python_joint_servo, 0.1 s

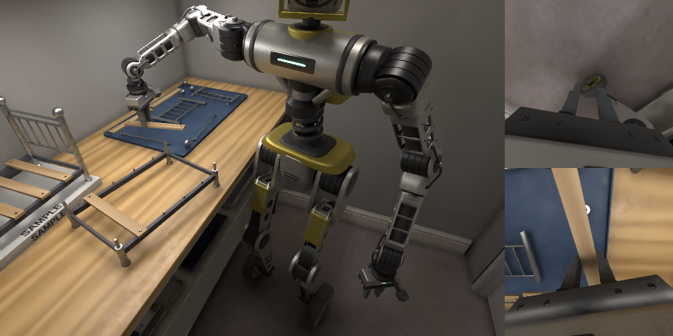R joints 88 117 -113 100 -93 66 45, 175 -587 889, 0 1 -100, 88 47 1, 28. L joints -33 18 -1 65 -154 33 -146, 50 349 512, 0 0 -100, 71 -71 0, 30. Torso joints 468. Base. Camera 687 343 1430, -62 -49 -62, -62 78 0
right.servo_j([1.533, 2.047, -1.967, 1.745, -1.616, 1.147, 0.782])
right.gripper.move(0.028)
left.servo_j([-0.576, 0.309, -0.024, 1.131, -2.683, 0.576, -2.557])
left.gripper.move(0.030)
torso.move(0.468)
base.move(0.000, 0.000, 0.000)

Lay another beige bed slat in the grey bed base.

right.servo_j([1.527, 2.006, -1.926, 1.837, -1.626, 1.189, 0.601])
right.gripper.move(0.000)
left.servo_j([-0.576, 0.310, -0.025, 1.133, -2.682, 0.577, -2.556])
